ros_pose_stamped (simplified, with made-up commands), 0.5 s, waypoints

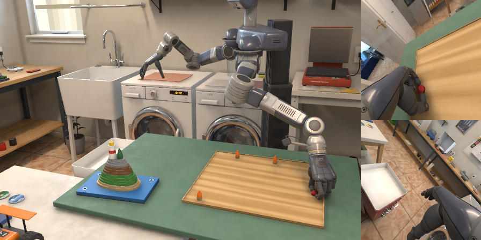R 540 -173 243, 0 0 -100, 100 0 0, 96, tips 15 -12 123, 21 106 124, 4 106 125, -13 107 122, -28 104 102. L -57 741 2, 0 0 -100, 0 -100 0, 14, tips 17 -27 106, 18 -67 108, 7 -44 74, -10 -40 66, -22 -39 59. Base. Camera 403 1785 657, -1 -94 -33, -100 2 -3
right_pose: {position: {x: 0.5405, y: -0.1735, z: 0.2429}, orientation: {x: -0.707, y: -0.707, z: 0.001, w: 0.001}}
right_gripper: {position: 0.0960}
right_thumb: {thumb_x: 0.0150, thumb_y: -0.0121, thumb_z: 0.1231}
right_index: {index_x: 0.0211, index_y: 0.1057, index_z: 0.1242}
right_middle: {middle_x: 0.0040, middle_y: 0.1063, middle_z: 0.1253}
right_ring: {ring_x: -0.0125, ring_y: 0.1067, ring_z: 0.1216}
right_little: {little_x: -0.0281, little_y: 0.1044, little_z: 0.1022}
left_pose: {position: {x: -0.0571, y: 0.7415, z: 0.0021}, orientation: {x: -1.000, y: 0.002, z: -0.002, w: 0.001}}
left_gripper: {position: 0.0139}
left_thumb: {thumb_x: 0.0174, thumb_y: -0.0265, thumb_z: 0.1064}
left_index: {index_x: 0.0175, index_y: -0.0670, index_z: 0.1077}
left_middle: {middle_x: 0.0066, middle_y: -0.0439, middle_z: 0.0737}
left_ring: {ring_x: -0.0097, ring_y: -0.0405, ring_z: 0.0661}
left_little: {little_x: -0.0217, little_y: -0.0390, little_z: 0.0591}
base: {forward: 0.0000, left: 0.0000, turn_left: 0.000}

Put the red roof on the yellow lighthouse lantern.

right_pose: {position: {x: 0.5403, y: -0.1735, z: 0.2430}, orientation: {x: -0.707, y: -0.707, z: 0.001, w: 0.001}}
right_thumb: {thumb_x: 0.0149, thumb_y: -0.0120, thumb_z: 0.1231}
left_pose: {position: {x: -0.0572, y: 0.7412, z: 0.0017}, orientation: {x: -1.000, y: 0.002, z: -0.001, w: 0.000}}
left_gripper: {position: 0.0107}
left_thumb: {thumb_x: 0.0174, thumb_y: -0.0278, thumb_z: 0.1060}
left_index: {index_x: 0.0176, index_y: -0.0619, index_z: 0.1074}
left_middle: {middle_x: 0.0066, middle_y: -0.0434, middle_z: 0.0732}
left_ring: {ring_x: -0.0097, ring_y: -0.0405, ring_z: 0.0662}
left_little: {little_x: -0.0215, little_y: -0.0390, little_z: 0.0591}
base: {forward: 0.0001, left: 0.0000, turn_left: 0.000}
